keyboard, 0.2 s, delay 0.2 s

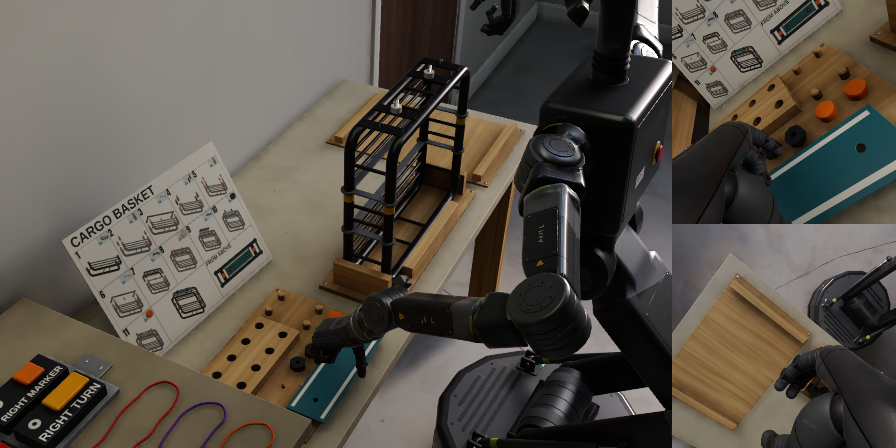R 349 788 1872, -70 61 37, 54 79 -29, 41, tips 15 19 124, 24 75 125, 6 75 125, -10 40 66, -21 39 60. L 5 1143 1084, -1 100 0, 88 1 -47, 59, tips 15 4 125, 15 -97 125, 6 -43 74, -10 -40 66, -21 -39 60. Base. Camera 1180, 0 60 80, 100 0 0

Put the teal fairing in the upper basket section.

L> a1 f10 j1 x1
